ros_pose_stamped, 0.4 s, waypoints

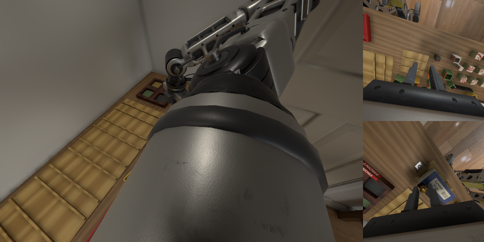R 209 -411 74, 0 0 -100, -83 55 0, 24. L 300 312 156, 0 0 -100, 7 100 0, 30. Base. Head -70 52. Camera 66 -71 478, 21 -58 -79, -94 -34 0
right_pose: {position: {x: 0.2093, y: -0.4106, z: 0.0744}, orientation: {x: -0.472, y: 0.881, z: -0.001, w: 0.001}}
right_gripper: {position: 0.0242}
left_pose: {position: {x: 0.2997, y: 0.3123, z: 0.1558}, orientation: {x: 0.036, y: 0.999, z: 0.000, w: 0.001}}
left_gripper: {position: 0.0299}
base: {forward: 0.0000, left: 0.0000, turn_left: 0.000}
head: {pan: -1.219, tilt: 0.907}

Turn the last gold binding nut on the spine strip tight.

right_pose: {position: {x: 0.2095, y: -0.4106, z: 0.0750}, orientation: {x: -0.832, y: 0.555, z: 0.000, w: 0.002}}
left_pose: {position: {x: 0.2997, y: 0.3123, z: 0.1559}, orientation: {x: 0.036, y: 0.999, z: 0.000, w: 0.001}}
base: {forward: -0.0001, left: 0.0000, turn_left: 0.000}
